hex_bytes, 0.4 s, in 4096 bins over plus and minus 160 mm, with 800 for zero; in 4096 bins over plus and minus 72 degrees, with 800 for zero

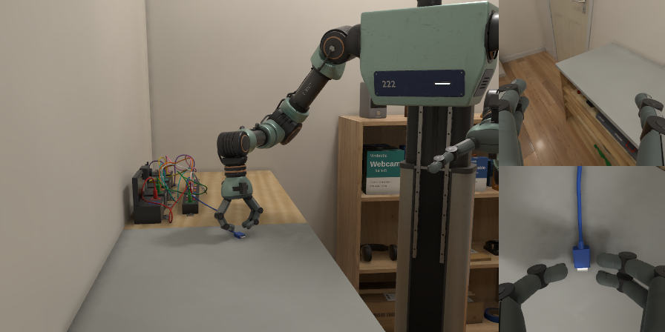R -32 406 1319, 6 99 -9, 86 0 50, 30, tips 0 -24 130, 12 23 131, -12 23 131. L 388 158 833, -52 41 -74, -82 0 58, 126, tips 0 75 145, 12 -74 147, -12 -74 147. Base. Camera 1228, 0 17 99, 100 1 0

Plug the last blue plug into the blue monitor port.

84A8028E7800800800C3D8008008008008008008008008008018057FF800800800000800800800800800800800800800800800800
